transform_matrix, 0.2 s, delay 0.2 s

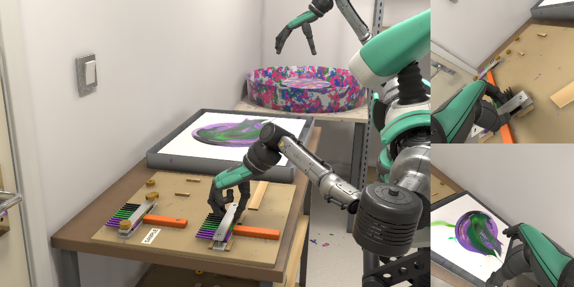R 424 -420 333, 0 0 -100, 100 0 0, 96, tips 15 -12 123, 21 106 124, 4 106 125, -13 107 122, -28 104 102. L 489 247 48, 2 5 -100, -100 1 -2, 17, tips 15 -30 124, 23 -61 126, 6 -61 125, -10 -42 56, -22 -41 51. Base. Camera 243 1273 577, 25 -91 -32, -96 -26 0
right matrix: 0.000 1.000 -0.001 0.424 1.000 0.000 0.000 -0.420 0.000 -0.001 -1.000 0.333; gripper: 0.096; thumb: 0.015 -0.012 0.123; index: 0.021 0.106 0.124; middle: 0.004 0.106 0.125; ring: -0.013 0.107 0.122; little: -0.028 0.104 0.102
left matrix: -0.009 -1.000 0.016 0.489 -0.999 0.010 0.045 0.247 -0.045 -0.015 -0.999 0.048; gripper: 0.017; thumb: 0.015 -0.030 0.124; index: 0.023 -0.061 0.126; middle: 0.006 -0.061 0.125; ring: -0.010 -0.042 0.056; little: -0.022 -0.041 0.051
base: 0.000 0.000 0.000

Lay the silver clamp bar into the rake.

left matrix: -0.009 -1.000 0.017 0.489 -0.999 0.010 0.045 0.248 -0.045 -0.017 -0.999 0.039; gripper: 0.002; thumb: 0.017 -0.049 0.118; index: 0.022 -0.052 0.122; middle: 0.005 -0.052 0.121; little: -0.021 -0.040 0.052
